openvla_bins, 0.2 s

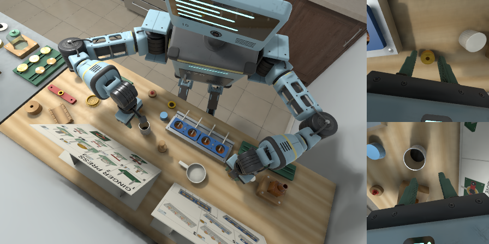R -221 -5 860, -8 44 90, -50 76 -42, 46. L 219 231 873, -8 44 90, 63 72 -30, 46. Base. Camera 888, 8 -44 -89

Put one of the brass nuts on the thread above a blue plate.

128 128 128 128 128 128 107 128 129 131 128 128 128 107 128 128 128
